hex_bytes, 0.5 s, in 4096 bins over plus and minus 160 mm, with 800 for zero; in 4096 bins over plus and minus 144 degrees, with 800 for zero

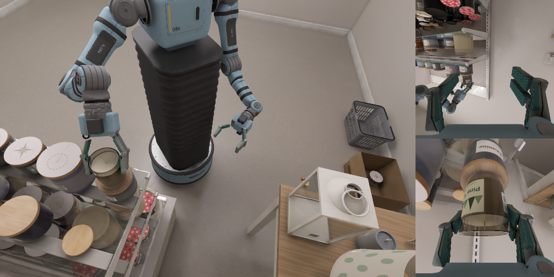R -234 534 267, 10 73 -68, 99 0 14, 78. L 132 744 511, -61 7 -79, 79 0 -61, 102. Camera 1636, 6 82 58, 100 -7 0

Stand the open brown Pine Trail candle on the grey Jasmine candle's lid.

8128018168038027FF196800800800800800800263
